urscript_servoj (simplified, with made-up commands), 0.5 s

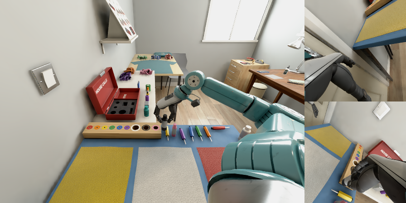R joints -33 69 54 117 93 -72 -20, 380 -447 978, -1 0 -100, 86 50 -1, 19, tips 16 29 124, 21 63 125, 4 63 125. L joints -3 4 -36 144 -24 -99 24, 330 107 849, 0 0 -100, -100 0 0, 96, tips 15 12 123, 21 -106 124, 4 -106 125. Torso joints 280. Base. Head -50 32. Camera 136 -69 1357, 55 -65 -53, -77 -64 0
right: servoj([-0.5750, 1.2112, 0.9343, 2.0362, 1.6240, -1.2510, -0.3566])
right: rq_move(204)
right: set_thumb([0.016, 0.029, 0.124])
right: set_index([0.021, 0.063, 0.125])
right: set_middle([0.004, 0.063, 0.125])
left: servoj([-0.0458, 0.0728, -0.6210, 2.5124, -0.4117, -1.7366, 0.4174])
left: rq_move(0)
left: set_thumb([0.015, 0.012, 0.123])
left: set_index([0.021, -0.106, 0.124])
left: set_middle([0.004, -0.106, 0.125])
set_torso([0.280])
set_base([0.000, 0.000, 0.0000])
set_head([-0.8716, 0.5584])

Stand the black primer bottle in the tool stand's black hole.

right: servoj([-0.5657, 1.6190, 0.6436, 1.8502, 1.7521, -0.8680, -0.2857])
right: rq_move(243)
right: set_thumb([0.016, 0.044, 0.119])
right: set_index([0.020, 0.054, 0.122])
right: set_middle([0.004, 0.057, 0.123])
left: servoj([-0.0460, 0.0727, -0.6207, 2.5128, -0.4109, -1.7366, 0.4175])
set_head([-0.8687, 0.5604])
